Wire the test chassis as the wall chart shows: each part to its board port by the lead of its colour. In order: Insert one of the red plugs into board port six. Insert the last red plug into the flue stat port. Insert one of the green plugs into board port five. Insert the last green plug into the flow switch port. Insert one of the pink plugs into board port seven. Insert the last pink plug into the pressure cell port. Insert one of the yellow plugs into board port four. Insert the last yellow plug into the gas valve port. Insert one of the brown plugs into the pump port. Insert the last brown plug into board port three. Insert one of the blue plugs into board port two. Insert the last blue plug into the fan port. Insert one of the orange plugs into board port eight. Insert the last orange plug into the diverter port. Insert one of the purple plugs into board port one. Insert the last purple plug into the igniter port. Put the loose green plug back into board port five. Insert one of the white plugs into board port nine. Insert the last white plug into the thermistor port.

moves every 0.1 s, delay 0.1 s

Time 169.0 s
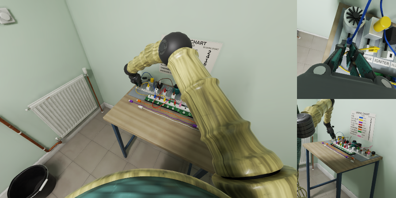C544 R481650462522587544589501454012e524535353

hold
hold
R500505499
R499508499
R499510499
R500512499
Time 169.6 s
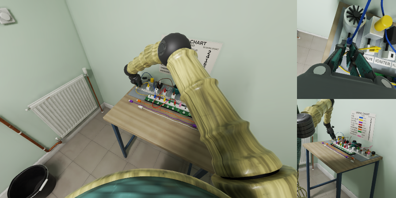C544 R481651462522586545589501454012e523536353

R500512499
R500511499
R500507499
R500504499
R500502499
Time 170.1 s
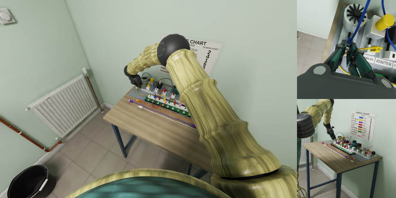C544 R481652462522587545589501454012e523536353

R500499499
hold
hold
R499499499
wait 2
R499499499500500500514
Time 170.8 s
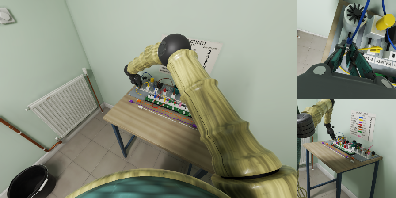C544 R481652462521587544589501454012e524536353

hold
hold
hold
R500496498
R498488494
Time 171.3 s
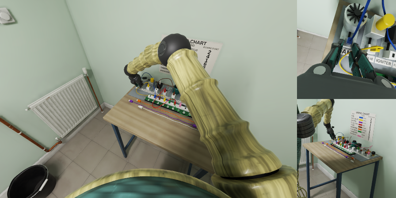C544 R481652462521587544589501454026e524536353

R495478489
R492469484e501472491
R492463481499500500500e504467489
R495460479498499500500e507463487
R504464475495496500504e519463488
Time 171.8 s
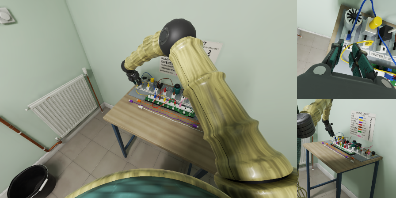C544 R477637454521587544589501455026e525519347

R519472469491491500500e539465492
R533480467487487501508e557472496
R541487468485485501500e567481499
R543491468484484501504e570490500
R544492467483483501500e570495498
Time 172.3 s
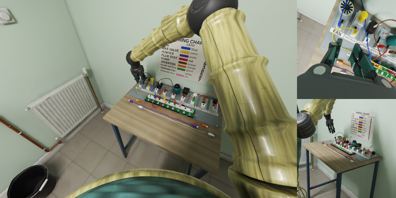C544 R489625439514594532596496472035e546506344

R543492467484483502503e567500496
R544492467484484502500e563503495
R544493468484484501500e557506494
R544495467484483499500e551507493
R545498466484483498504e545507492
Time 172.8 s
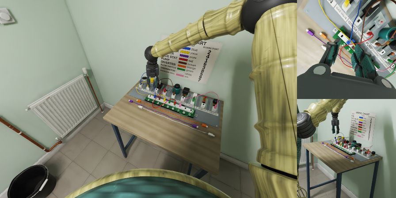C544 R512620421505600508600494505042e580505341

R545499466484483498500e540507492
R545501467485484497500e534507492
R545504467486484496503e528505492
R546506466486483494505e524504492
R546507466487483493500e520503492
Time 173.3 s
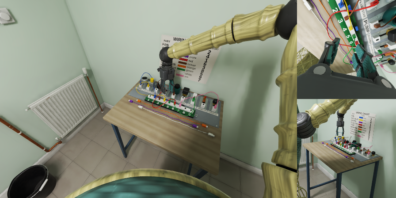C544 R539621401513597482592495540051e604507335

R546510467487483493500e518502492
R545512467488483492500e514501493
R545513468489483491500e512500494
R545513467490483491500e511500494
R545513468490484491500e511500494
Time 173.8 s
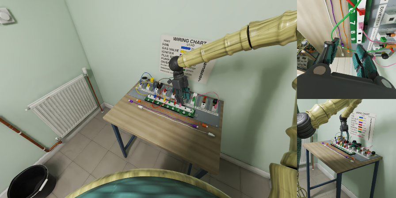C544 R561626385532590471575495565051e612507331

R545514468490483491500e510500494
R543515469490483491500e507501496
R540517470490485490500e504502499
R532522477491488490500e496509508
R521529485492492491500e488516517
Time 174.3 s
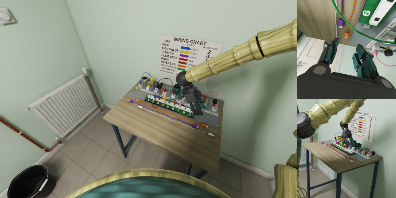C544 R584634368555578469552498586051e617507328

R511530492494496492500e484519521
R504524497496499494500
R501515499498500496500
R500506499
hold
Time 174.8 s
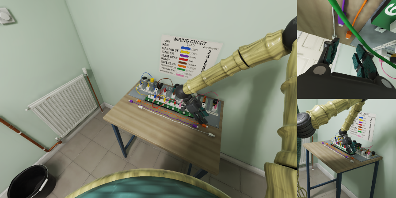C544 R590647364566567466545500589051e611515337

hold
R501502499498500496494
R502504499496500492484
R501506499494500488500
R502507498493501487493e472517520
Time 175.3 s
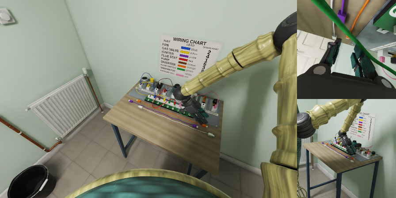C544 R591648364570562465545500589035e606517340

R502507497494501487500e474520519
R503508497494501487495e475519517
R502510498495500491500e479519514
R501511499497500495500e488515509
R502510499499500497500e495511506
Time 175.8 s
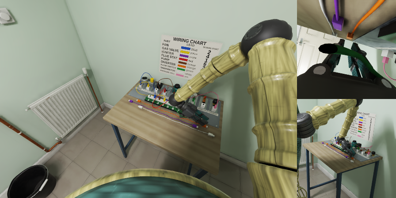C544 R592653362581539457546500589023e592528350

R502510498
hold
hold
R500499500500500500485
R500500500
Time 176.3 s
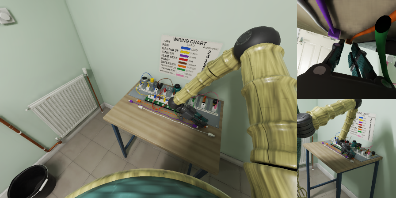C544 R593657362582537457547500589023e591531351

hold
hold
hold
hold
R500492500
R500482500501500501500
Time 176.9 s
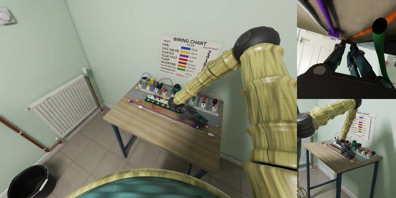C544 R593657362582537457547500588015e591530351

R499469501501500502500e509474487
R498460502502500503500e514468482
R496457507505500509500e523461474
R493458512508500516500e534459466
R491460516511501522500e546463458
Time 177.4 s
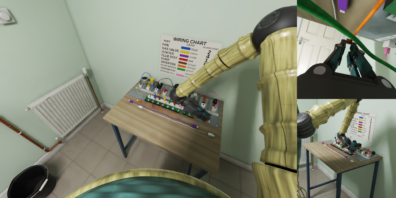C544 R592640363579545459546499589015e597515342

R490465519513501525500e552472455
R489470521514500528500e557483454
R487474522515500529500e559494454
R487480523515500530500e559505456
R487485523516500530500e558516459
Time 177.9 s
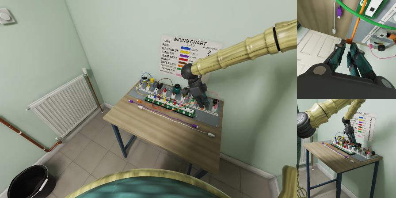C544 R585620375543587478546500589015e631503315

R487491523516500531500e557526461
R486497523516500531500e555535464
R487502523516500530500
R487507521515500528500
R489516517513501524500
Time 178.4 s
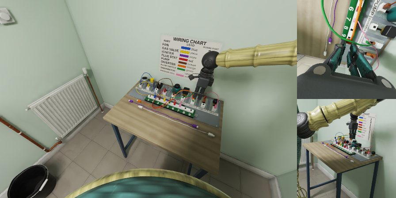C544 R578617388490599505546500589015e657520298

R492525513510501518500
R496531507506500511500e514530497
R498533502e507522503
R499529500e501514507
R499521499e499506506
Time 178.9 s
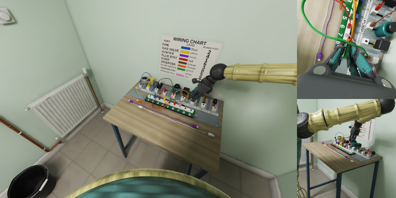C544 R575630392468593517546500589015e663532296

R499511499
hold
hold
hold
R501507498
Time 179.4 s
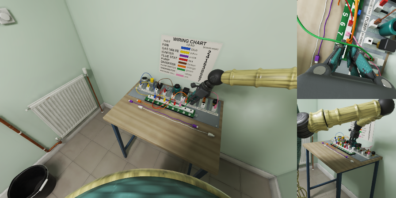C544 R575636392468593517546500589015e663534298

R502514496500500501500
R503519496501500501500
R503520496
R502516497
R500512498
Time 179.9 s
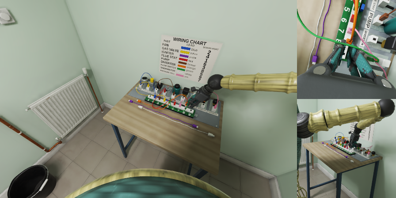C544 R577644391467593518546499589015e664538298

R499509499
R500508500
R500507500
R499506499
hold
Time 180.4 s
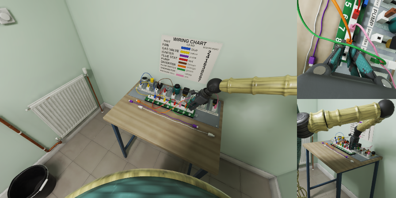C544 R577648391467593518546499589015e663539300

R500503500
Re500504501
hold
hold
R499505500
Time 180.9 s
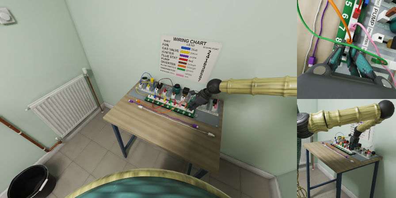C544 R577649390467592518546499589015e664540299

R499507500
R499509500
R500511500
R500511500498500498500
hold
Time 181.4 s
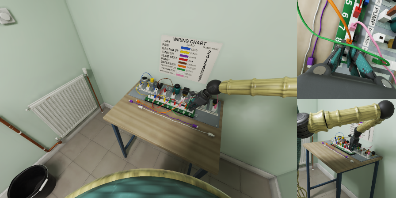C544 R577650391466592519546499589015e664540300

R499507500
R499504500
R500502500
R500499500
hold
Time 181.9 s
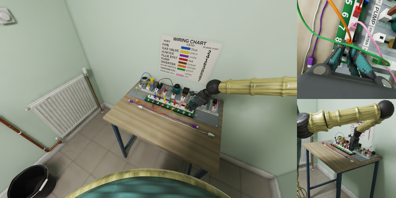C544 R577650390467593518546499589015e663539300

R499498500
hold
hold
R500499500500500500511
hold
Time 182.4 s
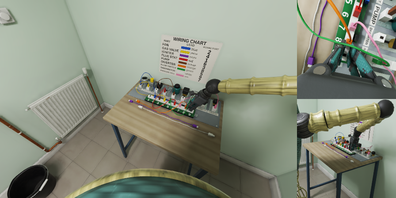C544 R577650390468593517546500589015e663539301

hold
hold
R500495499
R503488497
R507478495
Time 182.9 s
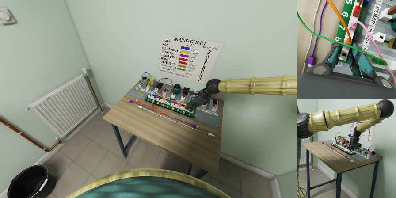C544 R577648390468593517546500589026e664538299

R510468494e513497477
R512461494500502500503
R510458493499504500500
R500461496496509499505
R486471502492518497500
